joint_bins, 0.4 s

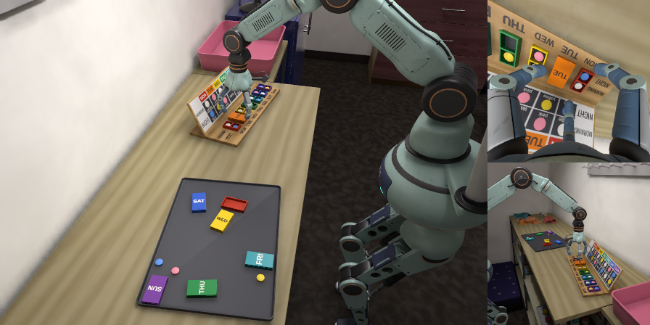R joints 14 42 78 1 52 -89, 559 -153 77, -1 -2 -100, 27 96 -2, 83, tips 0 -46 145, 44 27 147, -44 26 147. Torso joints 272. Base. Camera 305 907 741, 17 -75 -64, -98 -22 0

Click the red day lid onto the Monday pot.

125 114 149 183 132 127 151 128 128 128 128 128 128 129 127 128 128 128 128 128
